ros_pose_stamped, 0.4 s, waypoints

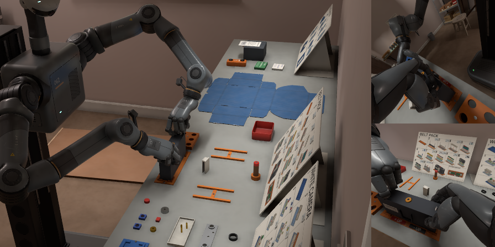R 510 -93 920, 2 50 -86, 100 -3 1, 34, tips 17 20 124, 26 71 125, 6 71 124, -14 43 56. L 516 52 936, 1 -1 -100, 39 92 0, 10, tips 18 -27 107, 25 -62 108, 6 -45 65, -13 -42 58. Base. Camera 929 -1412 1789, -23 85 -47, 97 24 -3
right_pose: {position: {x: 0.5102, y: -0.0929, z: 0.9202}, orientation: {x: -0.691, y: -0.674, z: -0.189, w: 0.181}}
right_gripper: {position: 0.0338}
right_thumb: {thumb_x: 0.0167, thumb_y: 0.0203, thumb_z: 0.1239}
right_index: {index_x: 0.0257, index_y: 0.0707, index_z: 0.1247}
right_middle: {middle_x: 0.0056, middle_y: 0.0706, middle_z: 0.1243}
right_ring: {ring_x: -0.0135, ring_y: 0.0427, ring_z: 0.0565}
left_pose: {position: {x: 0.5162, y: 0.0516, z: 0.9359}, orientation: {x: 0.201, y: 0.980, z: -0.003, w: 0.006}}
left_gripper: {position: 0.0096}
left_thumb: {thumb_x: 0.0177, thumb_y: -0.0272, thumb_z: 0.1072}
left_index: {index_x: 0.0253, index_y: -0.0620, index_z: 0.1084}
left_middle: {middle_x: 0.0056, middle_y: -0.0446, middle_z: 0.0646}
left_ring: {ring_x: -0.0135, ring_y: -0.0422, ring_z: 0.0576}
base: {forward: 0.0000, left: 0.0000, turn_left: 0.000}

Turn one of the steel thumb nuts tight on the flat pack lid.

right_pose: {position: {x: 0.5106, y: -0.0933, z: 0.9180}, orientation: {x: -0.691, y: -0.674, z: -0.188, w: 0.181}}
right_gripper: {position: 0.0193}
right_thumb: {thumb_x: 0.0192, thumb_y: 0.0525, thumb_z: 0.1146}
right_index: {index_x: 0.0247, index_y: 0.0537, index_z: 0.1204}
right_middle: {middle_x: 0.0056, middle_y: 0.0554, middle_z: 0.1192}
right_ring: {ring_x: -0.0134, ring_y: 0.0424, ring_z: 0.0568}
left_pose: {position: {x: 0.5130, y: 0.0497, z: 0.9352}, orientation: {x: 0.575, y: 0.818, z: 0.000, w: 0.004}}
left_gripper: {position: 0.0000}
left_thumb: {thumb_x: 0.0177, thumb_y: -0.0335, thumb_z: 0.1054}
left_index: {index_x: 0.0243, index_y: -0.0549, index_z: 0.1057}
left_middle: {middle_x: 0.0056, middle_y: -0.0446, middle_z: 0.0636}
left_ring: {ring_x: -0.0134, ring_y: -0.0425, ring_z: 0.0571}
